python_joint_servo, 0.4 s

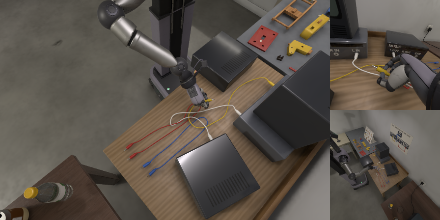R joints 75 80 73 114 15 25 -54, 503 -240 850, 32 54 -78, 87 -49 2, 2, tips 15 28 90, 15 47 92, 6 38 53, -9 36 47. Torso joints 775. Base. Camera 697 -574 1560, -34 21 -92, 55 83 -2
arm.servo_j([1.310, 1.401, 1.277, 1.984, 0.255, 0.445, -0.936])
arm.gripper.move(0.002)
arm.move_thumb(0.015, 0.028, 0.090)
arm.move_index(0.015, 0.047, 0.092)
arm.move_middle(0.006, 0.038, 0.053)
arm.move_ring(-0.009, 0.036, 0.047)
torso.move(0.775)
base.move(0.000, 0.000, 0.000)

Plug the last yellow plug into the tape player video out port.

arm.servo_j([1.208, 1.412, 1.342, 2.141, -0.024, 0.797, -0.425])
arm.gripper.move(0.000)
arm.move_thumb(0.016, 0.034, 0.087)
arm.move_index(0.017, 0.041, 0.088)
